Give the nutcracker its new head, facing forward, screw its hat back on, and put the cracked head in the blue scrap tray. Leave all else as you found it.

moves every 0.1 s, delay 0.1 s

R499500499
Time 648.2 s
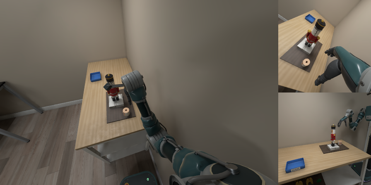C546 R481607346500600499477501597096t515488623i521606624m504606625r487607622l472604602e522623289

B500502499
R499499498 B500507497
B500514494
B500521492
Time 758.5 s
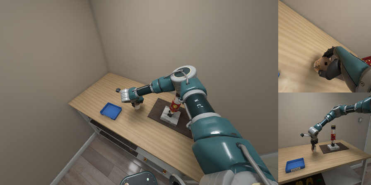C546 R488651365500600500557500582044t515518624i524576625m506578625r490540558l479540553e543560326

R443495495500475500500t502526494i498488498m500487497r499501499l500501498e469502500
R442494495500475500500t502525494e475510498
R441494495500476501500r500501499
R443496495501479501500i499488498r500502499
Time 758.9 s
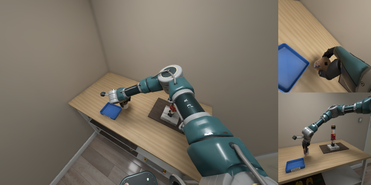C546 R463649363501600499524500597044t515518624i524576625m506578625r490541557l478542551e531561326

R445498495501482501500
R455504496501487500500e469508492
R472513497500493500500t501524494m500488497e474511493
R487516498500497501500
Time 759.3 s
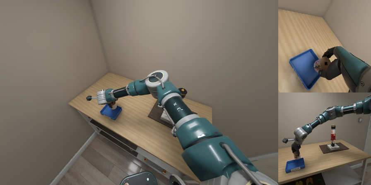C546 R441649362501600500498500600044t515518624i524576625m506578625r490543556l478542551e517565323

R496509499
R500502499
hold
hold
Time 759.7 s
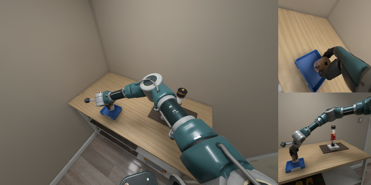C546 R438653361500600500495500600044t515518624i524576625m506578625r490543556l478542551e514567322

hold
R498509498
R496519497e493520494
R496523497e496527492
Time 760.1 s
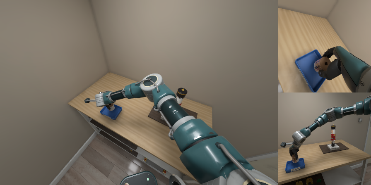C546 R437654361500600500495500600044t515518624i524576625m506578625r490543556l478542551e513568321

R499521498t502523495m501488497e497527493
R500516498e499521494
R500510499e500516495
R500506499e500513496
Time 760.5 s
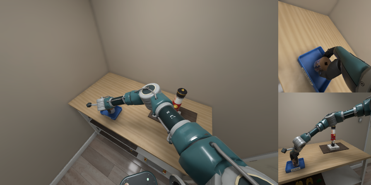C546 R437664360500600499495501600044t515518624i524576625m507578625r490543556l478542551e513579319

R500506499e498510497
R500503499e498506498
Ri498489498
Rt503524495i498488498
